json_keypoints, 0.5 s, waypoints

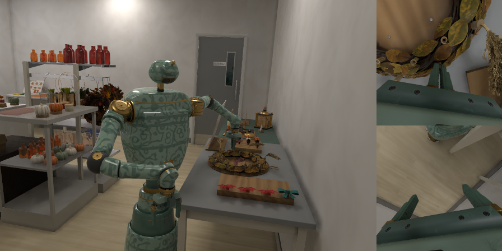R 433 -194 29, 0 0 -100, 0 100 0, 110. L -63 737 75, 0 0 -100, -99 -15 0, 6. Base. Camera 1323 -789 683, -77 60 -22, 61 79 4
{"right": {"points": [433.2, -194.0, 148.6, 433.4, -259.1, 28.7, 433.3, -129.1, 28.6]}, "left": {"points": [-62.6, 737.0, 195.2, -76.0, 735.0, 75.2, -50.4, 738.9, 75.1]}, "base": [0.0, 0.0, 0.000]}

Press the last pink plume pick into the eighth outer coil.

{"right": {"points": [433.3, -193.8, 148.8, 433.5, -258.8, 28.8, 433.4, -128.8, 28.7]}, "left": {"points": [-62.8, 737.3, 197.2, -75.4, 735.1, 77.2, -51.0, 738.8, 77.1]}, "base": [0.1, -0.1, 0.000]}
